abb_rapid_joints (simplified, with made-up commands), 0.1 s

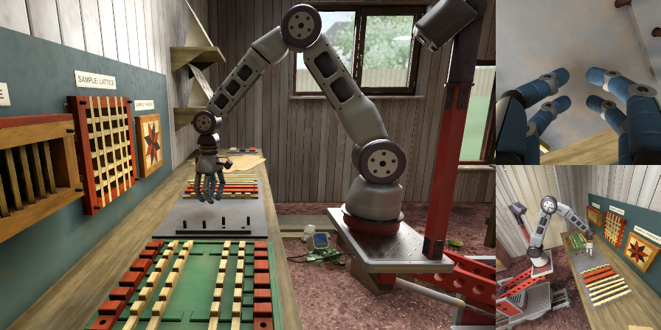R joints 10 27 111 0 41 -69, 791 -87 926, 0 0 -100, 50 86 0, 18, tips 18 -17 146, 18 17 146, -18 17 146, -18 -17 146. Torso joints 395. Camera 657 808 1245, 1 -97 -23, -100 -1 0
MoveAbsJ [9.7,27.5,111.1,-0.2,41.3,-69.3], v10, fine, tool0;
g_MoveTo 17.7;
Set_thumb [18.5,-17.1,146.1];
Set_index [18.4,16.6,146.0];
Set_middle [-18.4,16.9,146.4];
Set_ring [-18.4,-17.2,146.4];
Set_torso [394.9];

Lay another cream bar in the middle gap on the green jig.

MoveAbsJ [16.3,28.4,109.5,-0.1,42.0,-85.8], v400, fine, tool0;
g_MoveTo 17.8;
Set_index [18.4,16.1,145.9];
Set_middle [-18.4,17.0,146.4];
Set_ring [-18.4,-17.1,146.4];
